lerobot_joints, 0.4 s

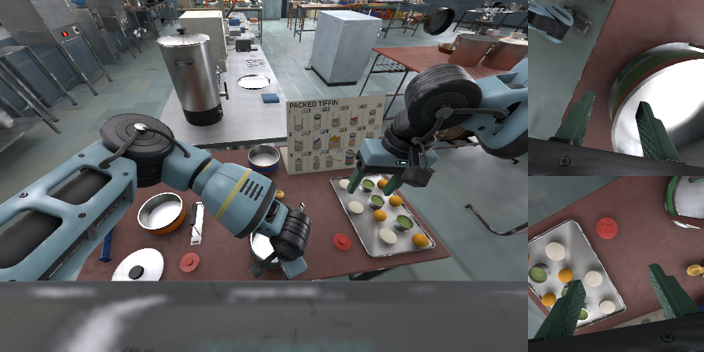R joints 131 55 -108 125 -76 85 -109, 374 -241 268, 0 0 -100, 8 100 0, 70. L joints 104 -3 -117 108 79 -64 46, 278 -55 45, 0 -1 -100, 92 38 0, 46. Torso joints 488. Base. Head 0 49. Camera 130 0 588, 66 0 -75, 0 -100 0
{"right_j1.pos": 130.8, "right_j2.pos": 55.4, "right_j3.pos": -108.0, "right_j4.pos": 124.6, "right_j5.pos": -75.8, "right_j6.pos": 85.1, "right_j7.pos": -109.3, "right_grip.pos": 64, "left_j1.pos": 103.6, "left_j2.pos": -2.7, "left_j3.pos": -117.5, "left_j4.pos": 108.3, "left_j5.pos": 79.4, "left_j6.pos": -64.1, "left_j7.pos": 46.1, "left_grip.pos": 42, "t1.pos": 487.8, "forward.pos": 0.0, "left.pos": 0.0, "turn_left.pos": 0.0, "pan.pos": 0.0, "tilt.pos": 48.7}

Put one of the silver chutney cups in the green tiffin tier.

{"right_j1.pos": 124.6, "right_j2.pos": 60.1, "right_j3.pos": -113.1, "right_j4.pos": 115.9, "right_j5.pos": -83.3, "right_j6.pos": 80.8, "right_j7.pos": -107.5, "right_grip.pos": 64, "left_j1.pos": 105.9, "left_j2.pos": -1.9, "left_j3.pos": -115.0, "left_j4.pos": 110.1, "left_j5.pos": 81.8, "left_j6.pos": -65.8, "left_j7.pos": 46.0, "left_grip.pos": 55, "t1.pos": 488.1, "forward.pos": 0.0, "left.pos": 0.0, "turn_left.pos": 0.0, "pan.pos": 0.0, "tilt.pos": 48.6}
